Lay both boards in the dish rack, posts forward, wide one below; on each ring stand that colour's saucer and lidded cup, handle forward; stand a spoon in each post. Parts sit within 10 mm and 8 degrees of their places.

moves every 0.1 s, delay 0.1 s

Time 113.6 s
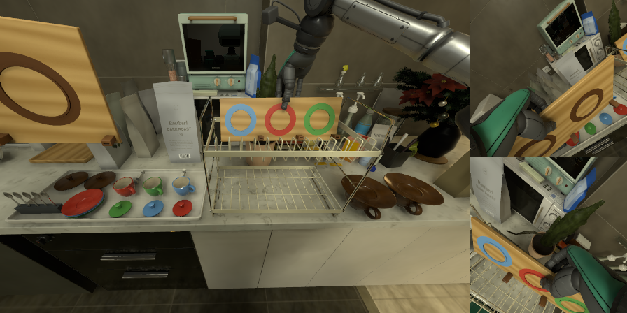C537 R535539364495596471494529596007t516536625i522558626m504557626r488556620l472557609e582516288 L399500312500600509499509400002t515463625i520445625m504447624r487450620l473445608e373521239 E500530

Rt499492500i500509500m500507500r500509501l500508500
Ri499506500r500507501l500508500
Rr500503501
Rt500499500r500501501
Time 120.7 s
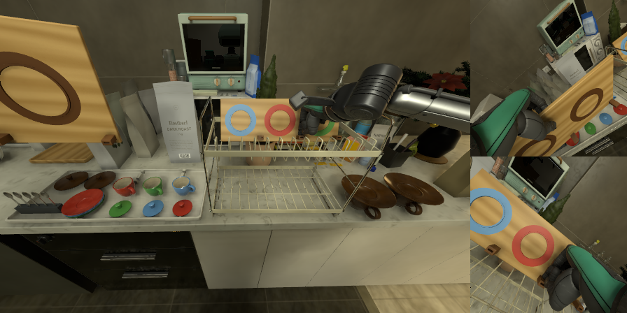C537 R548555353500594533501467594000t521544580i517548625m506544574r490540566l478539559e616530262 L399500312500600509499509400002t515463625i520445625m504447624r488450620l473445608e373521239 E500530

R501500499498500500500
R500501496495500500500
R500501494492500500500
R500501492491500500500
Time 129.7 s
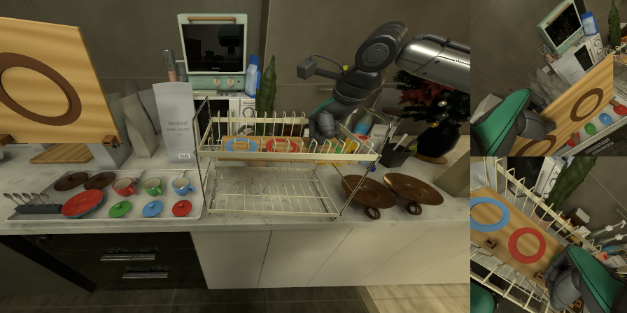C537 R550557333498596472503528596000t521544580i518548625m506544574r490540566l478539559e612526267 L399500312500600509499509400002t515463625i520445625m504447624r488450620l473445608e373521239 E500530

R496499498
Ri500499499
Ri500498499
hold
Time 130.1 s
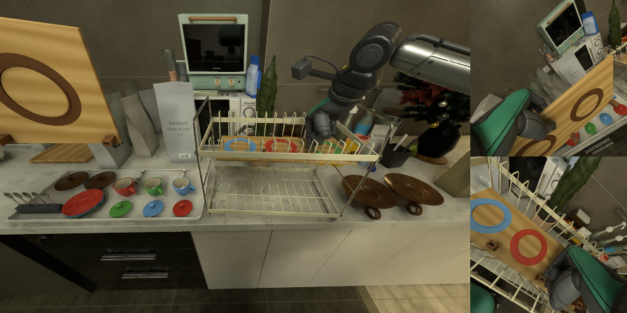C537 R549557333499596472504528596000t521544580i517550625m506544574r490540566l478539559e611526268 L399500312500600509499509400002t515463625i520445625m504447624r488450620l473445608e373521239 E500530

R501493499i500497499e499494499
R504482499
R502468501i500497499
R497457505i499501500
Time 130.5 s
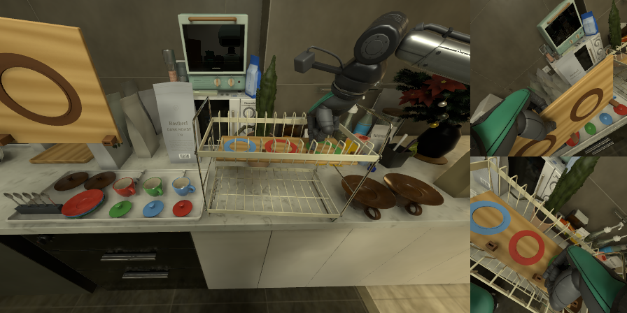C537 R550553333499596472504528596000t521544580i517548624m506544574r490540566l478539559e611524268 L399500312500600509499509400002t515463625i520445625m504447624r488450620l473445608e373521239 E500530

R492454508i500500501
R492461508
R494475505
hold
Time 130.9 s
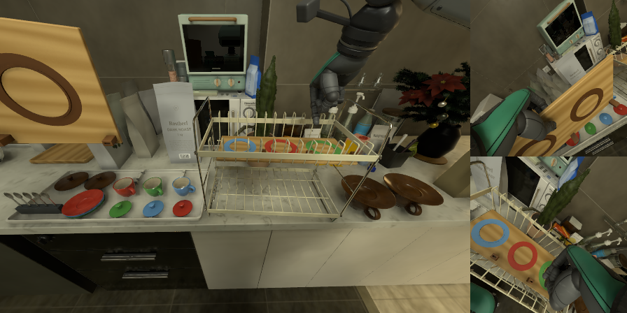C537 R547537336499596472504528596000t521544580i517547624m506544574r490540566l478539559e605518272 L399500312500600509499509400002t515463625i520445625m504447624r488450620l473445608e374521239 E500530

R500497500
hold
Lt503470487i500515494m500507497r501505497
hold
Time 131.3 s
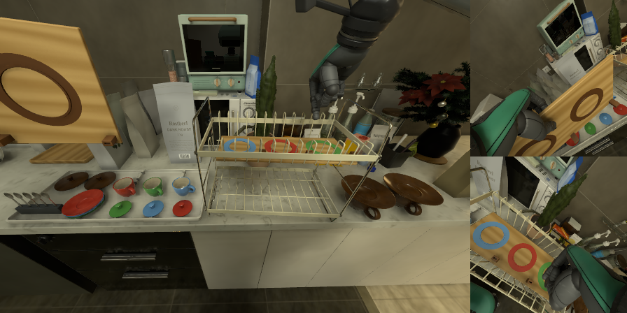C537 R547535336499596472504528596000t521544580i518547624m506544574r490540566l478539559e604516273 L399500312500600509499509400002t515463625i520445625m504447625r488450620l473445608e373521239 E500530

hold
Lt501470487i498514495r500503498
R501500499
R502502498
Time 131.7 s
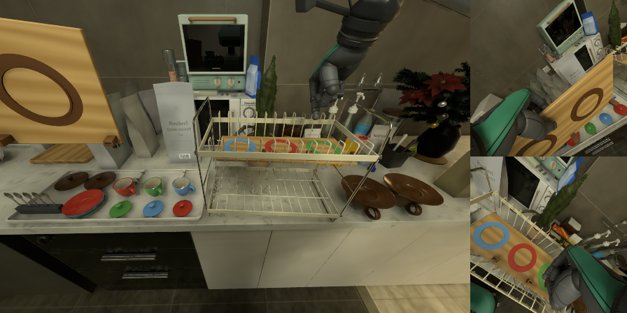C537 R547535336499596472504528596000t521544580i518547624m506544574r490540566l478539559e604516273 L399500312500600509499509400002t516463625i523444626m503447625r488450619l473445608e373521239 E500530

R506513495500501500500e509504492
R511527491e515510488
R514538488500502500500e520517484
R514540488501502500500e519518484
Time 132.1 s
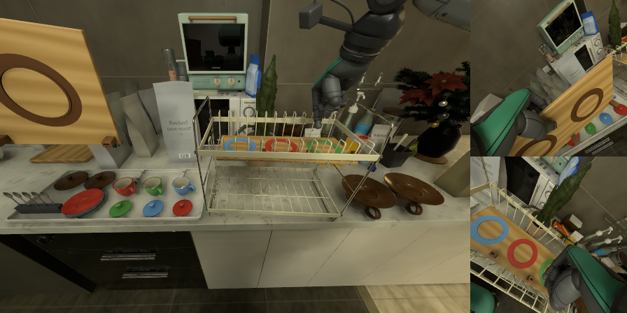C537 R550544333499596472505528596000t521544580i518547624m506544574r490540566l478539559e609520269 L399500312500600509499509400002t516463625i523444626m503447625r488450619l473445608e374521239 E500530

R508538492e514516488 Lt500471487i497515493
R501530496e507510494
R495519499
R491508500 Li499517492m501507496r501502499
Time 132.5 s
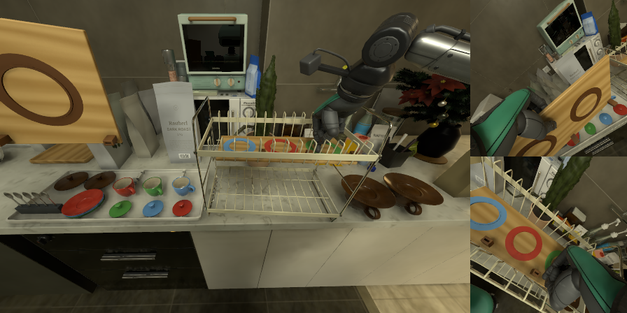C537 R552556331499596473506527596000t521544580i518547624m506544574r490540566l478539559e612524266 L399500312500600509499509400002t516462625i520444626m503447625r488450619l473445608e373521239 E500530

R487502500
R487500499 Li500519492
R490499498
Li503520491
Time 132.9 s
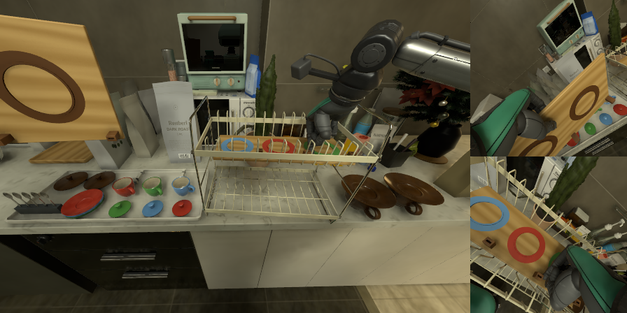C537 R548557331498596472506528596000t521544580i517547624m506544574r490540566l478539559e611524267 L399500312500600509499509400002t516462625i516445625m504447625r488450619l473445608e373521239 E500530

Ri500502501
hold
Lt498471486i499515493r500501499
Ri499501500 Li498513494
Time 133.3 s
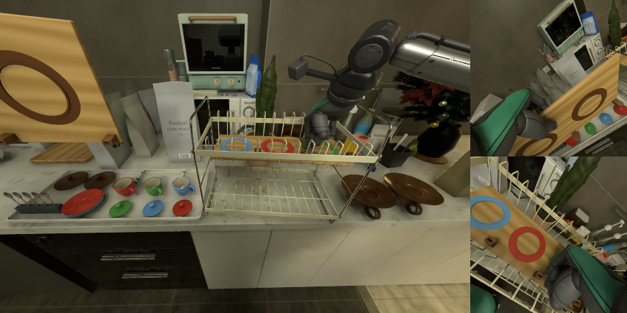C537 R547557331499596473506527596000t521544580i518548625m506544574r490540566l478539559e611524268 L399500312500600509499509400002t517463625i522446625m504447625r488449620l473445608e373521239 E500530

R502494500
R504483500i500499500
R503468502 Lt497472487i499516493m501508496
R497456505i500499500
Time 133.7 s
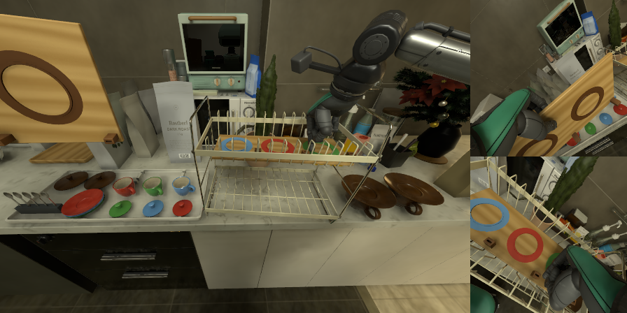C537 R548553332499596473506527596000t521544580i517549625m506544574r490540566l478539559e611524268 L399500312500600509499509400002t517462625i521444625m504447625r488449619l473445608e373521239 E500530

R492454507
R491461507e482479511
R494475505
R498489502
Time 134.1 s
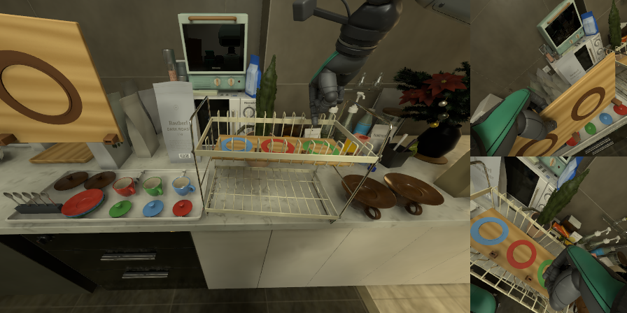C537 R545536335499596473506527596000t521544580i517548625m506544574r490540566l478539559e604515272 L399500312500600509499509400002t517462625i522444625m504447625r488449619l473445608e374521239 E500530

hold
hold
hold
hold
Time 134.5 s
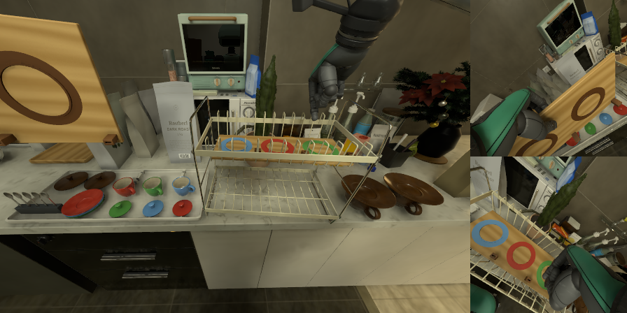C537 R545535335499596473506527596000t521544580i517548625m506544574r490540566l478539559e604515272 L399500312500600509499509400002t517462625i522444625m504447625r488449619l473445608e373521239 E500530

R504512496
R508525492500501500500
R512537490500502500500 Lt496472487m500509495r500501499
R511540490
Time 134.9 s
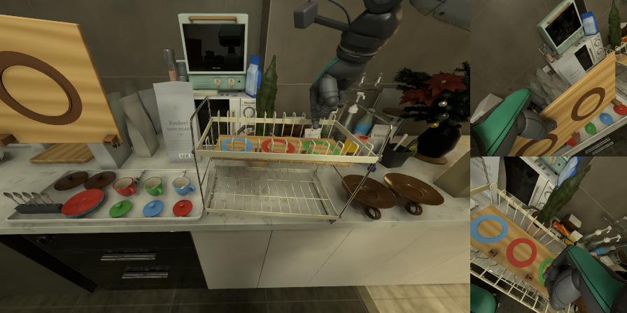C537 R547542333499596473507527596000t521544580i517548625m506544574r490540566l478539559e607518271 L399500312500600509499509400002t517462625i522444625m504447625r488449619l473445608e374521239 E500530

R507538493
R502531497
R496519500
R492510500
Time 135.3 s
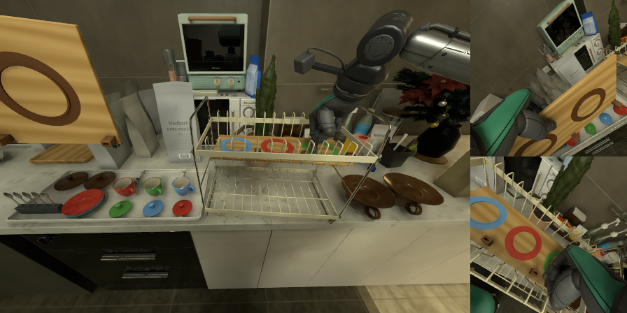C537 R549556331498596473508527596000t521544580i517548625m506544574r490540566l478539559e612524267 L399500312500600509499509400002t516462625i522444625m503447625r488448619l473445608e373521239 E500530

R489504499500500500500
R490501499
R494499499
R497499500500500500500
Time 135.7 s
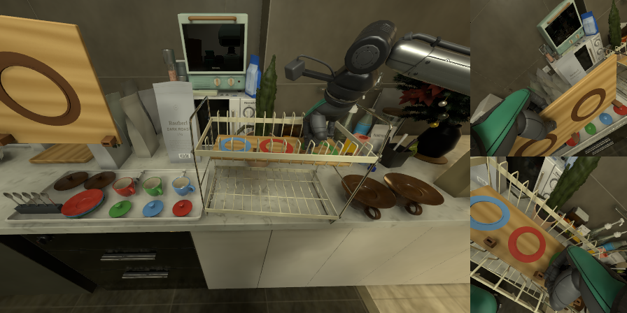C537 R546557331498596473508527596000t521544580i517548625m506544574r490540566l478539559e610525269 L399500312500600509499509400002t516462625i522444625m503447625r488448619l473445608e373521239 E500530

hold
Lt496472487r500501500
hold
hold
